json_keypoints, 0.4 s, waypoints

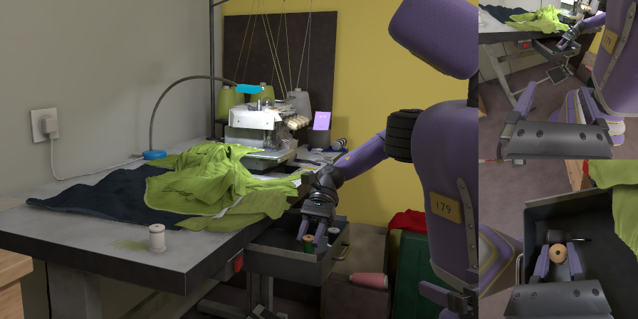R 217 -302 53, 60 52 -61, 66 -75 0, 26. L 226 115 154, 1 -98 -17, -100 -2 5, 68. Camera 675 550 447, -32 -92 -22, -94 33 0
{"right": {"points": [145.1, -364.8, 126.2, 201.5, -284.6, 53.3, 232.0, -319.5, 53.2]}, "left": {"points": [225.2, 232.7, 175.1, 182.5, 113.7, 156.5, 270.4, 115.4, 152.0]}}

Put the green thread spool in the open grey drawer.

{"right": {"points": [144.8, -365.5, 111.7, 209.2, -295.1, 38.1, 223.3, -311.2, 38.1]}, "left": {"points": [225.1, 233.3, 174.6, 182.3, 114.2, 156.1, 270.2, 115.9, 151.6]}}
